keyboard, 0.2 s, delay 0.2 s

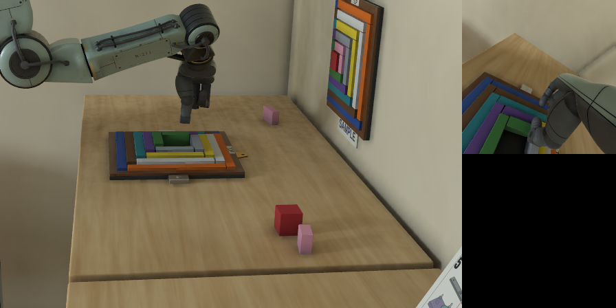R -79 489 1612, -3 100 -4, 1 4 100, 18, tips 22 30 130, 23 80 131, 8 53 83, -14 50 74. Base. Camera 542, 1 33 94, 100 -5 0

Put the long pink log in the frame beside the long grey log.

> d32 w37 e11 x1 thumb 0 1 -1
